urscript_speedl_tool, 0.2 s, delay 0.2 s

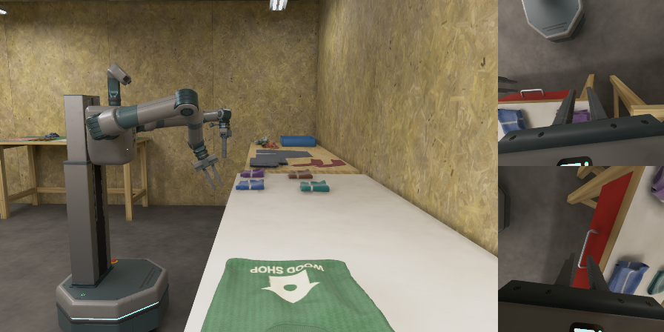R -165 412 1867, 43 90 -1, 90 -42 10, 29. L -152 295 2198, 0 98 -18, 1 18 98, 29. Base. Camera 1206, 0 16 99, 100 0 0

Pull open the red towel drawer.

speedl(in_tool([-0.001, 0.000, 0.056, -0.03, 0.01, 0.07]), a=5) # right
rq_move(198) # right
speedl(in_tool([0.000, 0.000, 0.000, 0.00, 0.00, 0.00]), a=5) # left
rq_move(197) # left
set_base([0.000, 0.000, 0.00])
